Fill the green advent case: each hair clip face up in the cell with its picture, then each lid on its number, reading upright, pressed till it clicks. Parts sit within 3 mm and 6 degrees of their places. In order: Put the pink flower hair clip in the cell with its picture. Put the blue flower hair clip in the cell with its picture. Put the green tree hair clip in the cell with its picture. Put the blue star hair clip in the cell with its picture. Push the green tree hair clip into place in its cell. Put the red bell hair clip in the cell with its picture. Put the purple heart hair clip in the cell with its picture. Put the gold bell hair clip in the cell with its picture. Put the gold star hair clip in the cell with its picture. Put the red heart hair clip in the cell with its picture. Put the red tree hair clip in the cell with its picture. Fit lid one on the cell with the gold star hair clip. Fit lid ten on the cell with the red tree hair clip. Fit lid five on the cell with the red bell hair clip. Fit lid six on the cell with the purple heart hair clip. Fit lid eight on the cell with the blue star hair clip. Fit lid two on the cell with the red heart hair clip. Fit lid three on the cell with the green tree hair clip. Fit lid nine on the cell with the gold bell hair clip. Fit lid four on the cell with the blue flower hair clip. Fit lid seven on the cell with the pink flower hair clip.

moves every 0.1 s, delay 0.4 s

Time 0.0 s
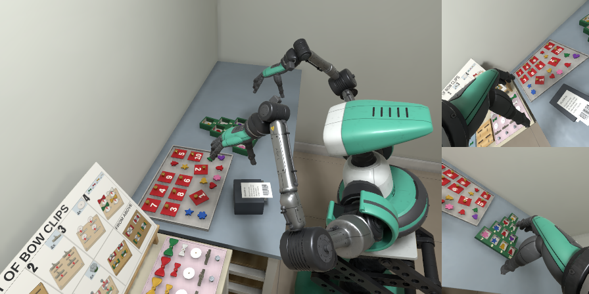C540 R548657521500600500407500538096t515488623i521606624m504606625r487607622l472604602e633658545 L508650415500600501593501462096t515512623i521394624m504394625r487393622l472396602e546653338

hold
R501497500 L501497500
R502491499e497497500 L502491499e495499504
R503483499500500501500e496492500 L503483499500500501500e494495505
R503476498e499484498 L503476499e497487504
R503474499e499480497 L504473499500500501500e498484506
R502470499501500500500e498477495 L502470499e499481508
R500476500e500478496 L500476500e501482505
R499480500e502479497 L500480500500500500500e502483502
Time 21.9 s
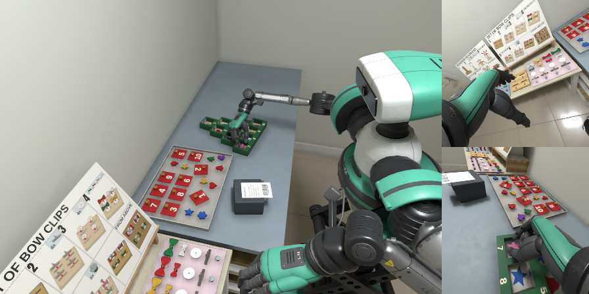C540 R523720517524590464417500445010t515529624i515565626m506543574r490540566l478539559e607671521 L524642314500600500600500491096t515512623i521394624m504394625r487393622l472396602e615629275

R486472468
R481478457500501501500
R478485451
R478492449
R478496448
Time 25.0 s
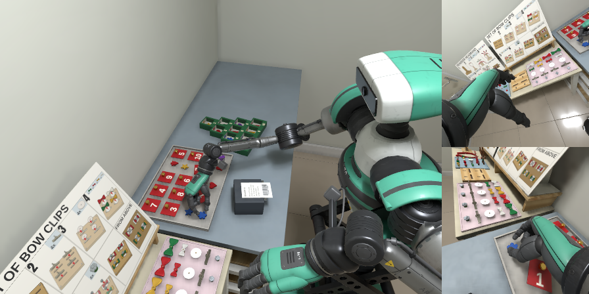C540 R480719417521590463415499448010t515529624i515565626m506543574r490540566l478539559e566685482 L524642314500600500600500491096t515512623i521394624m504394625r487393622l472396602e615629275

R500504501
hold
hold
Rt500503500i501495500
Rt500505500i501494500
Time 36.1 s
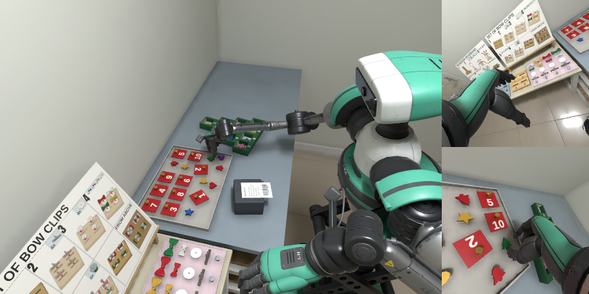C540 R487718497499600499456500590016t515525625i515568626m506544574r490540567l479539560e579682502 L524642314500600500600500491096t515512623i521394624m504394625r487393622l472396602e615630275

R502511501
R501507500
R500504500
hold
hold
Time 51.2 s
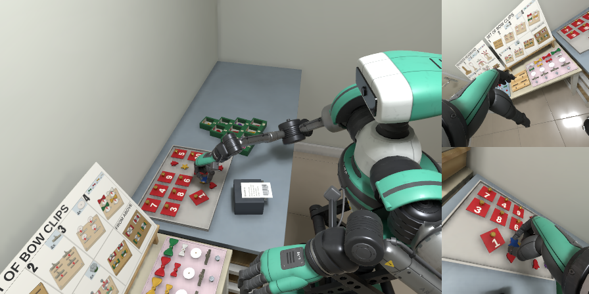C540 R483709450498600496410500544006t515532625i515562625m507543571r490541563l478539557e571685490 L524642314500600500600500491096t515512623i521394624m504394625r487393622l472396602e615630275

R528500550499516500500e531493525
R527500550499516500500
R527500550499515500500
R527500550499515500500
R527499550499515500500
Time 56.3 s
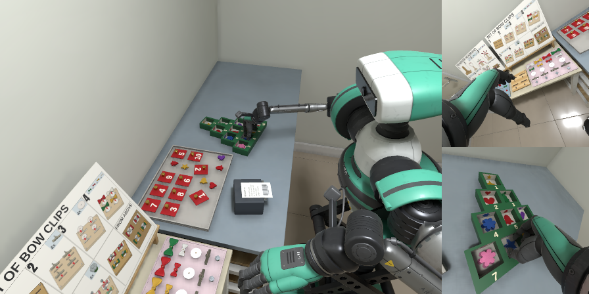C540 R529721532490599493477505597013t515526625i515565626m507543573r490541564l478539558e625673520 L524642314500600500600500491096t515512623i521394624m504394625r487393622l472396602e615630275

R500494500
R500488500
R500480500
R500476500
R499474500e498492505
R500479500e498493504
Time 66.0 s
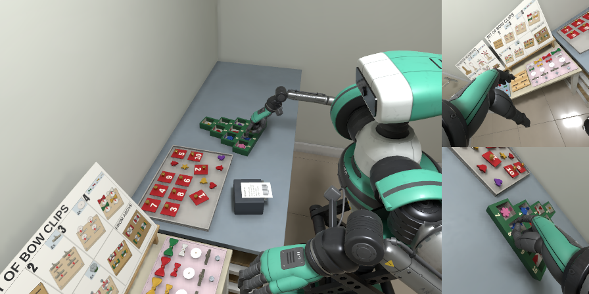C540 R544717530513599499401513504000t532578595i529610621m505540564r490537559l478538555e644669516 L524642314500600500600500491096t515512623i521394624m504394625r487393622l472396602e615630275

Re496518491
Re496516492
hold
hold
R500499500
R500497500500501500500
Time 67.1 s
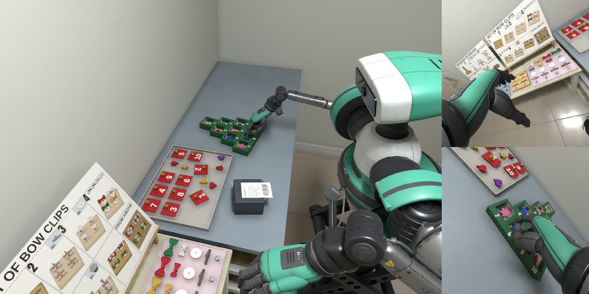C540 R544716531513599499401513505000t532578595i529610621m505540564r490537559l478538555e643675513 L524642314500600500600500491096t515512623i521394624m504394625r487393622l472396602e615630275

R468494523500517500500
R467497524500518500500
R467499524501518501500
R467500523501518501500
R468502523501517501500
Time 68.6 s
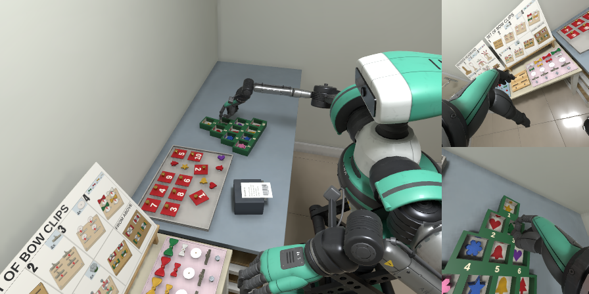C540 R511715554509599491426513566000t532578595i529610621m505540564r490537559l478538555e608664525 L524642314500600500600500491096t515512623i521394624m504394625r487393622l472396602e615630275

R502500499
R502503499500500499500
R502507499
R501510500
R501510500
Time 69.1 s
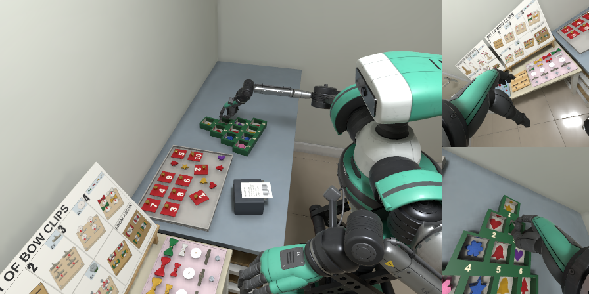C540 R511715554509599491426513566000t532578595i529610621m505540564r490537559l478538555e608664525 L524642314500600500600500491096t515512623i521394624m504394625r487393622l472396602e615630275

R500508500
R500506500
R500504500
R500503500
R499503500
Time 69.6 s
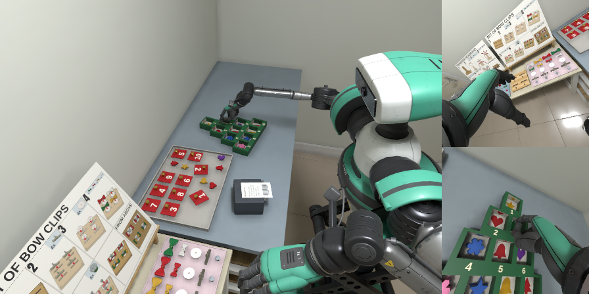C540 R512719554510599491426513566000t532578595i529610621m505540564r490537559l478538555e609666524 L524642314500600500600500491096t515512623i521394624m504394625r487393622l472396602e615630275

R499502500
R499501500
R500500500
R500497500
R500493500
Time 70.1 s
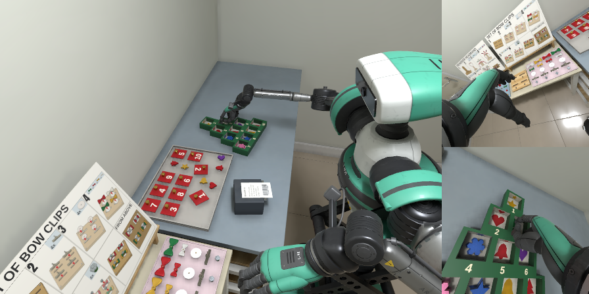C540 R511722554510599491426513566000t532578595i529610621m505540564r490537559l478538555e608667524 L524642314500600500600500491096t515512623i521394624m504394625r487393622l472396602e615630275

R500490500
R500489500
R501489500
R500489500
R500493500
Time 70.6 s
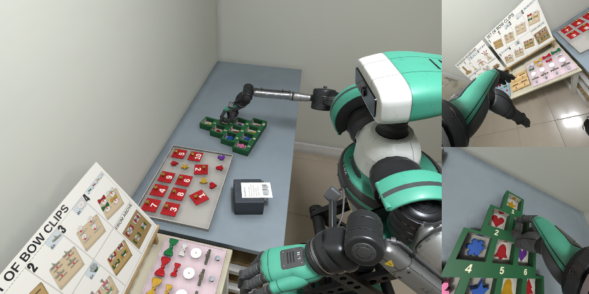C540 R511720554509599491426513566000t532578595i529610621m505540564r490537559l478538555e608666524 L524642314500600500600500491096t515512623i521394624m504394625r487393622l472396602e615630275

hold
hold
R501500501500499500500
R501500503500497500500
R502499506500493500500
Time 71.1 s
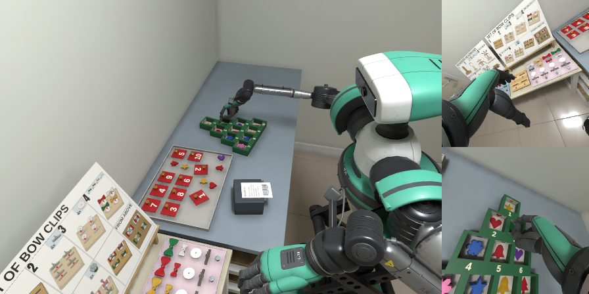C540 R511716554509599491426513566000t532578595i529610621m505540564r490537559l478538555e608665525 L524642314500600500600500491096t515512623i521394624m504394625r487393622l472396602e615630275

R502499508500490500500
R503499511500487500500
R504499513500484501500
R505499514500482501500
R505500514500482500500
R505500514500482500500
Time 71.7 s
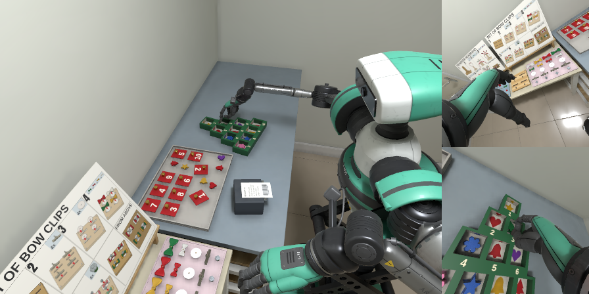C540 R512716556510599492421513560000t532578595i529610621m505540564r490537559l478538555e609664525 L524642314500600500600500491096t515512623i521394624m504394625r487393622l472396602e615630275

R504500513500482500500
R504500513500483500500
R504500513500484500500
R504500511500486500500
R503501508500489500500
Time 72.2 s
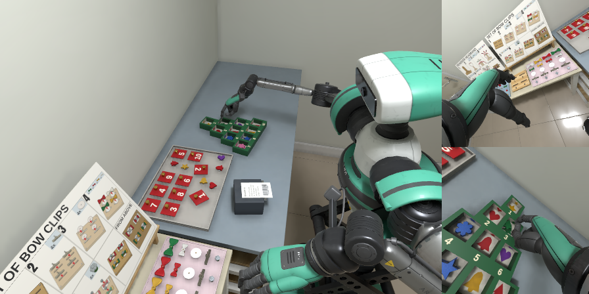C540 R514715563512599495406513532000t532578595i529610621m505540564r490537559l478538555e609663526 L524642314500600500600500491096t515512623i521394624m504394625r487393622l472396602e615630275

R502503505500494500500
R501504502500497500500
R501504500
hold
hold
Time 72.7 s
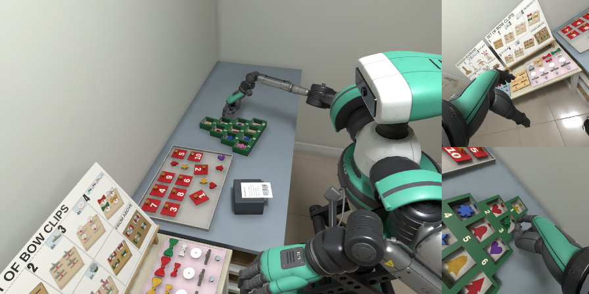C540 R516716570513599499401513507000t532578595i529610621m505540564r490537559l478538555e603663525 L524642314500600500600500491096t515512623i521394624m504394625r487393622l472396602e615630275

hold
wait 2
R499501501
R499503501
R499506500
R500507500
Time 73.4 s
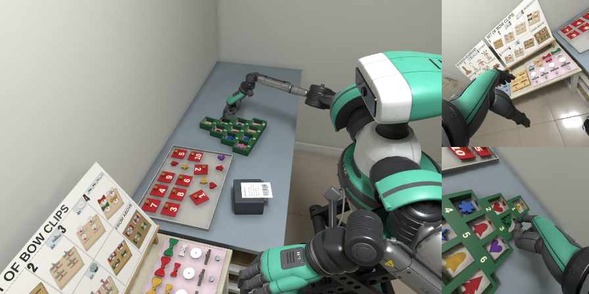C540 R516717570513599499401513504000t532578595i529610621m505540564r490537559l478538555e602664524 L524642314500600500600500491096t515512623i521394624m504394625r487393622l472396602e615630275

R500509500
R500509500
R500507500
R500504500
R502502499
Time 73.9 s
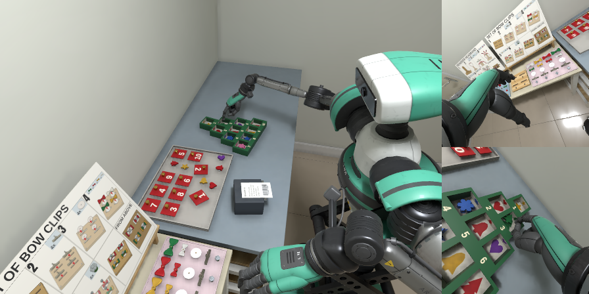C540 R516720570513599499401513504000t532578595i529610621m505540564r490537559l478538555e601665524 L524642314500600500600500491096t515512623i521394624m504394625r487393622l472396602e615630275

hold
R503499499
R503499499
R503500498
R503499498
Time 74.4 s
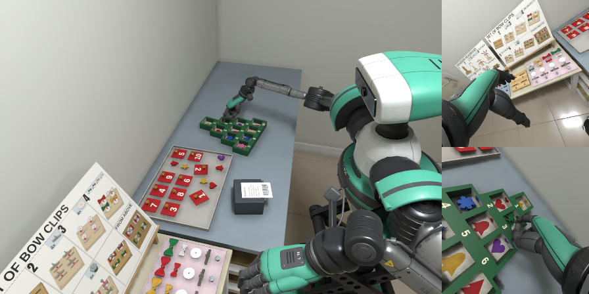C540 R516723570513599499401513504000t532578595i529610621m505540564r490537559l478538555e601666523 L524642314500600500600500491096t515512623i521394624m504394625r487393622l472396602e615630275

R503499499
R503500499
R503500499
R503500499
hold
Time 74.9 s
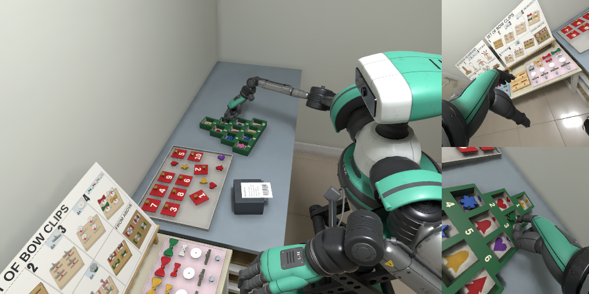C540 R518722569513599499401513504000t532578595i529610621m505540564r490537559l478538555e604666524 L524642314500600500600500491096t515512623i521394624m504394625r487393622l472396602e615630275

hold
hold
R499499500
R499497500
R500494500
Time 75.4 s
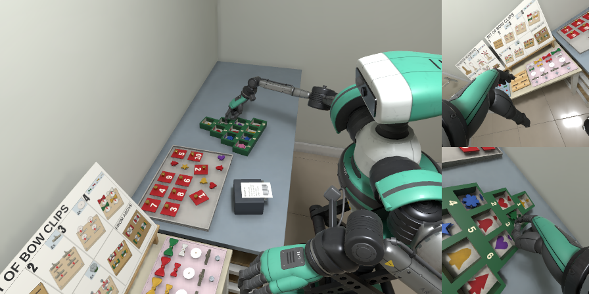C540 R519722569513599499401513504000t532578595i529610621m505540564r490537559l478538555e606665524 L524642314500600500600500491096t515512623i521394624m504394625r487393622l472396602e615630275

R500491500
R500490500
R500490500
R500491500
R500494500
hold
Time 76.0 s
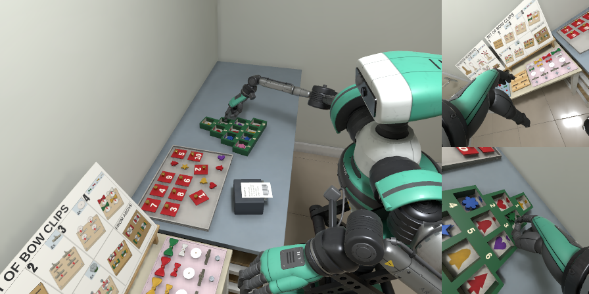C540 R519720569513599499401513504000t532578595i529610621m505540564r490537559l478538555e606665524 L524642314500600500600500491096t515512623i521394624m504394625r487393622l472396602e615630275

hold
hold
R498500502
R495500503
R494502503
R494503502500501499500
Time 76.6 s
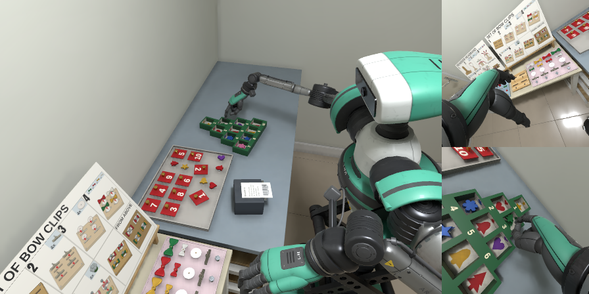C540 R519717569513599499401513504000t532578595i529610621m505540564r490537559l478538555e606663525 L524642314500600500600500491096t515512623i521394624m504394625r487393622l472396602e615630275

R497506501
R499508500500500500500
R500509500
R500509500
R500507500
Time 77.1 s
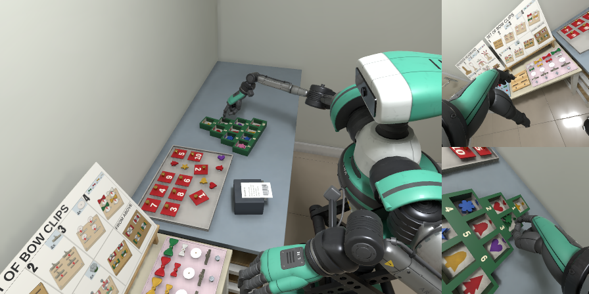C540 R517718570513599499401513504000t532578595i529610621m505540564r490537559l478538555e602664524 L524642314500600500600500491096t515512623i521394624m504394625r487393622l472396602e615630275

R501505500
R502502500
R502500499
R503499499
R503499498
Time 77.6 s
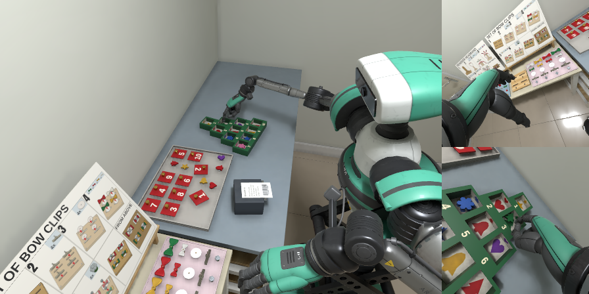C540 R516722570513599499401513504000t532578595i529610621m505540564r490537559l478538555e601666523 L524642314500600500600500491096t515512623i521394624m504394625r487393622l472396602e615630275

R503500498
R503499498
R503500499
R503500499
R503500499
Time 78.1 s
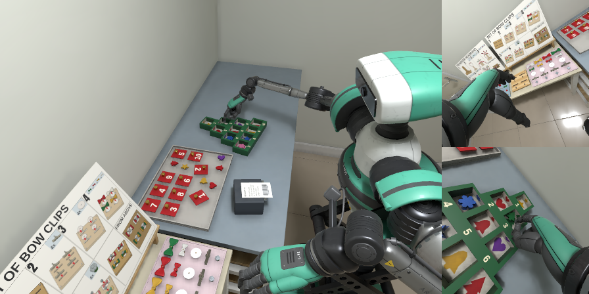C540 R517722570513599499401513504000t532578595i529610621m505540564r490537559l478538555e603666523 L524642314500600500600500491096t515512623i521394624m504394625r487393622l472396602e615630275

R503499499
hold
hold
hold
R499500500
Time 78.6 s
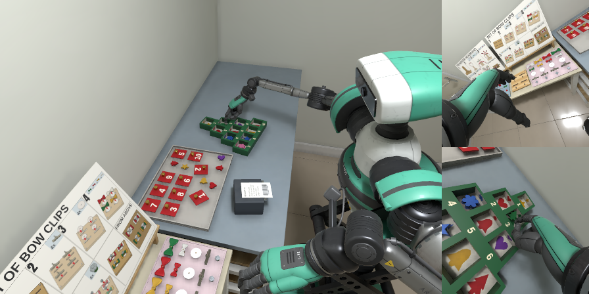C540 R519723569513599499401513504000t532578595i529610621m505540564r490537559l478538555e605666524 L524642314500600500600500491096t515512623i521394624m504394625r487393622l472396602e615630275

R499497500
R500494500
R500491500
R500491500e502493503
R500490500
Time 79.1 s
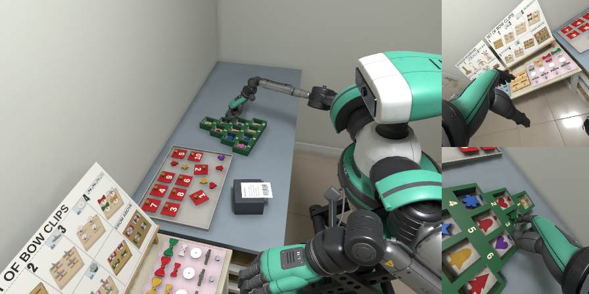C540 R519722569513599499401513504000t532578595i529610621m505540564r490537559l478538555e605665524 L524642314500600500600500491096t515512623i521394624m504394625r487393622l472396602e615630275

R500491500
R500494500
hold
hold
hold
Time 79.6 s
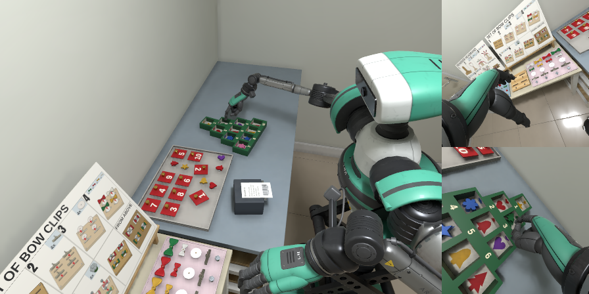C540 R519718569513599499401513504000t532578595i529610621m505540564r490537559l478538555e606663525 L524642314500600500600500491096t515512623i521394624m504394625r487393622l472396602e615630275

R498500501
R495500502
R494502503
R495504503
R497506502
R499508500
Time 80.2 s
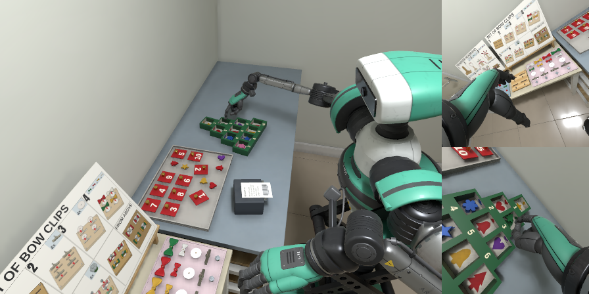C540 R519717569513599499401513504000t532578595i529610621m505540564r490537559l478538555e606662525 L524642314500600500600500491096t515512623i521394624m504394625r487393622l472396602e615630275

R500509499
R500509500
R500506500
R500504500
R502502499
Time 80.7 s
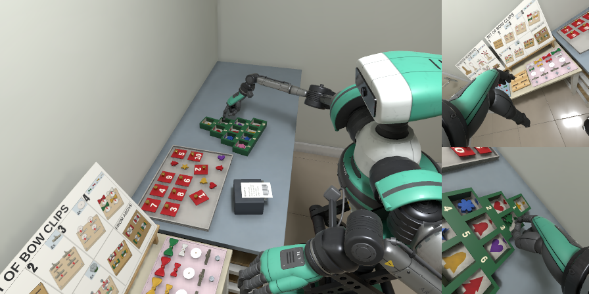C540 R516719570513599498401513504000t532578595i529610621m505540564r490537559l478538555e602664524 L524642314500600500600500491096t515512623i521394624m504394625r487393622l472396602e615630275

hold
R503499499
R503500499
R503500499
R503499498
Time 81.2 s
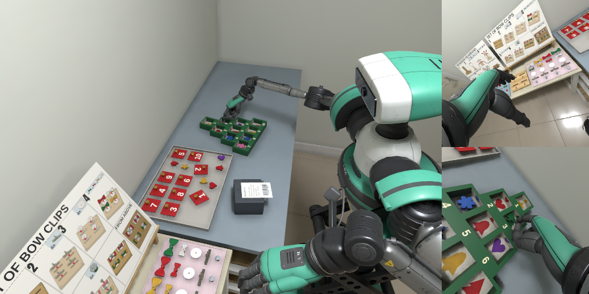C540 R517723570513599499401513504000t532578595i529610621m505540564r490537559l478538555e602665523 L524642314500600500600500491096t515512623i521394624m504394625r487393622l472396602e615630275

R503499498
R503499499
R503500499
R503500499
hold
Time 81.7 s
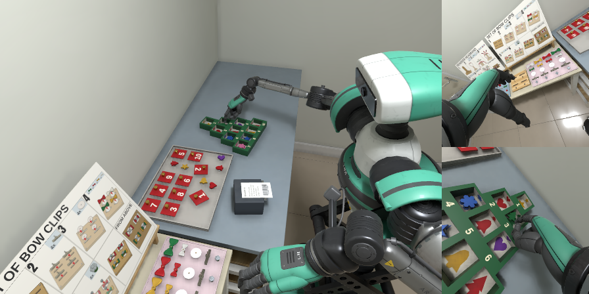C540 R518723569513599499401513504000t532578595i529610621m505540564r490537559l478538555e604665524 L524642314500600500600500491096t515512623i521394624m504394625r487393622l472396602e615630275

hold
hold
R499499500
R499497500
R499494500
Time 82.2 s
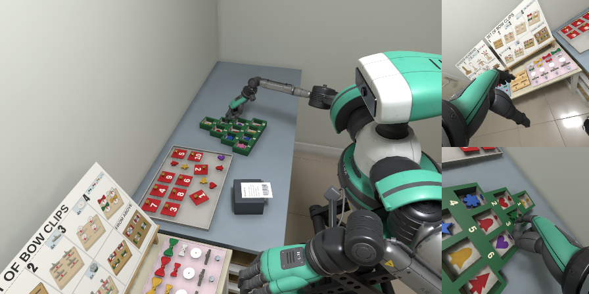C540 R520722569513599499401513504000t532578595i529610621m505540564r490537559l478538555e606665524 L524642314500600500600500491096t515512623i521394624m504394625r487393622l472396602e615630275

R500491500
R500490500
R500490500
R500491500
R500494500
hold
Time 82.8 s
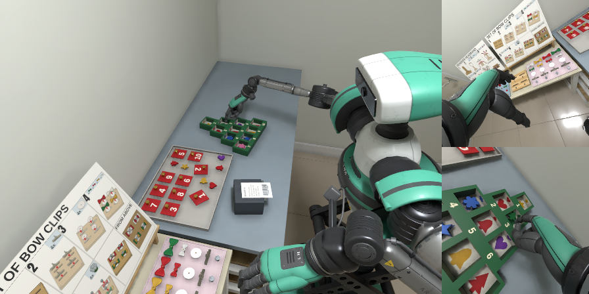C540 R519720569513599499401513504000t532578595i529610621m505540564r490537559l478538555e606664525 L524642314500600500600500491096t515512623i521394624m504394625r487393622l472396602e615630275

hold
hold
R498500501
R495500503
R494501503
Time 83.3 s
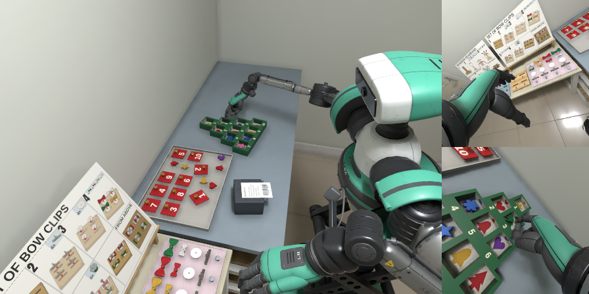C540 R519717569513599499401513504000t532578595i529610621m505540564r490537559l478538555e607662525 L524642314500600500600500491096t515512623i521394624m504394625r487393622l472396602e615630275

R494504503
R496506502
R498508500
R500509500
R501509500
R500506500
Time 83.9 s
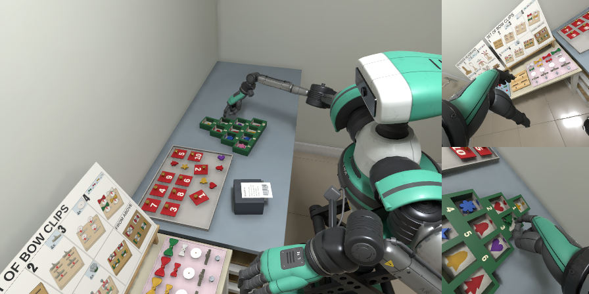C540 R517718570513599499401513504000t532578595i529610621m505540564r490537559l478538555e603663524 L524642314500600500600500491096t515512623i521394624m504394625r487393622l472396602e615630275

R500504500
R501502499
R503501499
R503499499
R503499499
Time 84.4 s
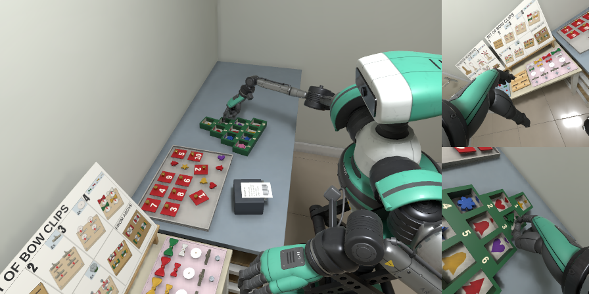C540 R517722570513599499401513504000t532578595i529610621m505540564r490537559l478538555e601665523 L524642314500600500600500491096t515512623i521394624m504394625r487393622l472396602e615630275

R503499498
R503500498
R503500499
R503499499
R503499499
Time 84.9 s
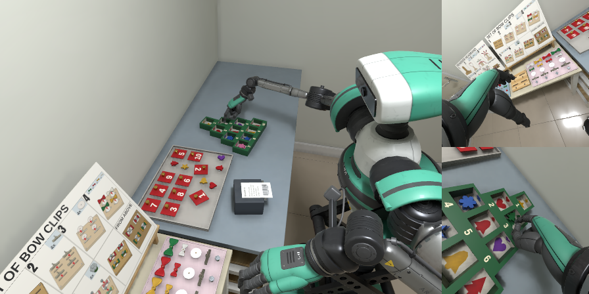C540 R518722570513599499401513504000t532578595i529610621m505540564r490537559l478538555e603665524 L524642314500600500600500491096t515512623i521394624m504394625r487393622l472396602e615630275

R503500499
hold
hold
hold
R499499500
